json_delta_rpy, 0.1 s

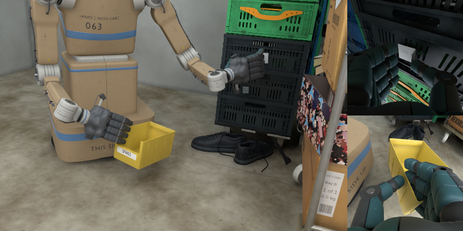R 431 4 234, -7 87 -49, 95 20 22, 0, tips 0 -14 179, 43 9 183, 14 9 183, -14 9 183, -43 9 183. L 445 651 520, -22 94 27, -97 -21 -8, 29, tips 0 27 178, 43 -28 184, 14 -28 184, -14 -28 184, -43 -28 184. Camera 1664 -362 828, -83 41 -37, 42 91 5

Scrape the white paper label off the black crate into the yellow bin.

{"right": {"position": {"x": -0.4, "y": -0.3, "z": 0.5}}, "left": {"position": {"x": -0.1, "y": 0.7, "z": 0.2}, "grip": 0.21}}
